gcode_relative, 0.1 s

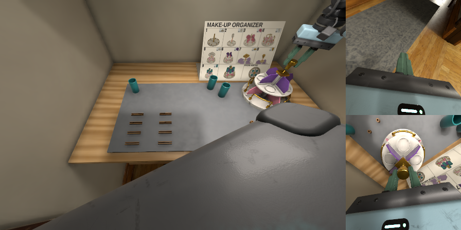R 381 -675 1011, 1 0 -100, 77 64 1, 28. L -161 267 388, -82 0 -57, 0 100 0, 0. Base. Head -25 56. Camera 182 -30 1289, 51 -24 -83, -42 -91 0

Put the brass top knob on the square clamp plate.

T1 G91 G1 X0.1 Y0.0 Z-1.8 A0.0 B0.0 C0.0 S0.5
T2 G91 G1 X0.0 Y0.0 Z0.0 A0.0 B0.0 C0.0 S0.5
